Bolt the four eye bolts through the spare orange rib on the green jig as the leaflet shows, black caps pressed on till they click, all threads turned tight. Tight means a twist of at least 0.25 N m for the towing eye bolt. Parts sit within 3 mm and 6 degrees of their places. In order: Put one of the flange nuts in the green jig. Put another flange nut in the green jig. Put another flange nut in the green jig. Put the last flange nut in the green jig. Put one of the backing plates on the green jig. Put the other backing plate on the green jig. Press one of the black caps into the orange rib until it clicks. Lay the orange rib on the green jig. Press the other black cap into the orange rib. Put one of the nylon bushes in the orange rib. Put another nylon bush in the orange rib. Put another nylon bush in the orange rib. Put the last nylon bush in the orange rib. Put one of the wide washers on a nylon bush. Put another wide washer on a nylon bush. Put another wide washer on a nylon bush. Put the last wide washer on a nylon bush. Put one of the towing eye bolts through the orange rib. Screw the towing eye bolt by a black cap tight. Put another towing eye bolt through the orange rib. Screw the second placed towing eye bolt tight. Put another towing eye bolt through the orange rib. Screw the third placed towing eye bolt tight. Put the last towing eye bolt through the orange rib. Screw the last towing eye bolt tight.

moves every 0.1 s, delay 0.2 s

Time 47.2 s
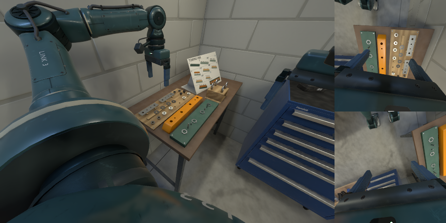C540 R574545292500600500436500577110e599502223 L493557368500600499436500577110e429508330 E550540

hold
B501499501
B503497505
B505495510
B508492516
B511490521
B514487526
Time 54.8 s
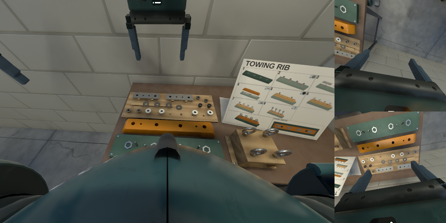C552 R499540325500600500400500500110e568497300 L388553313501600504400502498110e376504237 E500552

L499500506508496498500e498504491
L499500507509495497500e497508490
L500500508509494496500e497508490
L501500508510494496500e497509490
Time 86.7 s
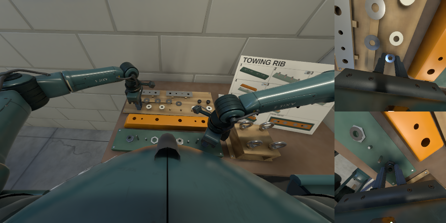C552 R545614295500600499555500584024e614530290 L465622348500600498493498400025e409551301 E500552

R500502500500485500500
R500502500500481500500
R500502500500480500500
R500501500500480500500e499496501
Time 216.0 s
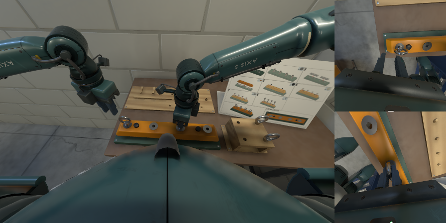C552 R517595305500600499528501596010e587513303 L451582309499600499598500482027e383531279 E500552

L488497502500450500500
L489497502500451500500
L489497501499453500500
L490497501499458500500
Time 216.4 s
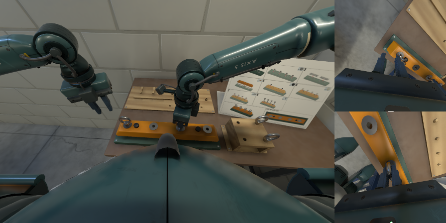C552 R517596305500600499528501596010e587513303 L446581310500600499585501552027e380531275 E500552

L491498501500464500500
L494499501500473501500
L496499501500482501500
L498499501500490500500
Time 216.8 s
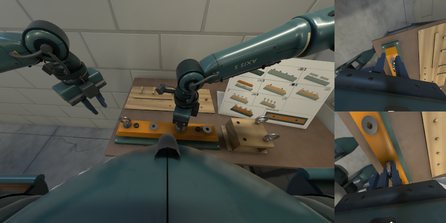C552 R517596305500600499528501596010e587513303 L443580311499600499547501588027e379531272 E500552

hold
hold
hold
R500499500500502500514
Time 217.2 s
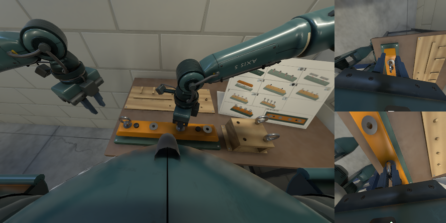C552 R517596305500600499528501596010e587513303 L442580311500600499539501592027e378531272 E500552

hold
hold
R500498500
R500492500
R500484500
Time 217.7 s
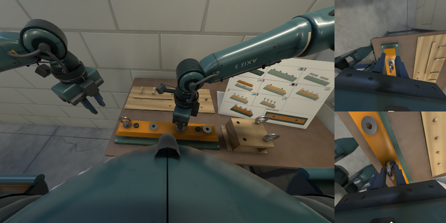C552 R517595305500600499529501596024e587513303 L442580311499600499540501592027e378531272 E500552

R500476500
R502473500
R515474498500499500500
R531479496500497500500e533491479
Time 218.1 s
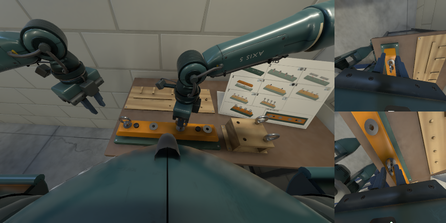C552 R517588305500600500530500596024e589509300 L442580311499600499540501592027e378531272 E500552

R544487494500496500500e544497473 Le500496499
R550495493500496500500e549505469
R552500493500496499500
R552502492500496499500
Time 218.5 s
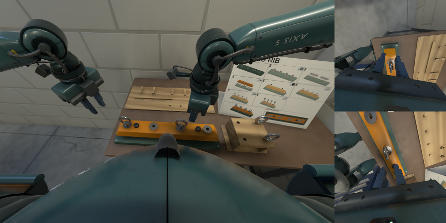C552 R531580303499600500526500597024e606508289 L442580311500600499540501592027e378530272 E500552

R552504493500496499500
R553505493500496500500
R553505493500496500500
R552505493500496499500
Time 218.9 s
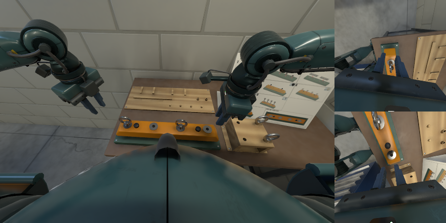C552 R550581300499600500520500598024e621514277 L442580311500600499540501592027e378530272 E500552

R552505493500496499500
R552504493499496499500
R553504493499496499500
R551504494500496499500
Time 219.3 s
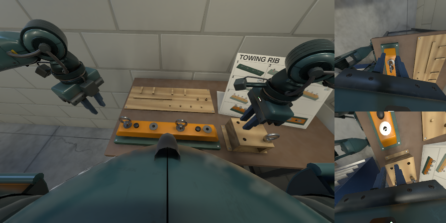C552 R574583296498600500514500599024e636531249 L442580311500600499540501592027e378530272 E500552

R545503495500497499500
R537502495500497499500
R528501497e498515482
R519500498500499499500
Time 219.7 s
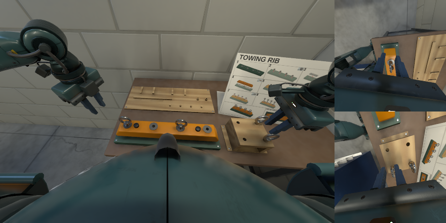C552 R592584294498600500509500600024e638539235 L442580311500600499540501592027e378530272 E500552

R510500499
hold
hold
hold
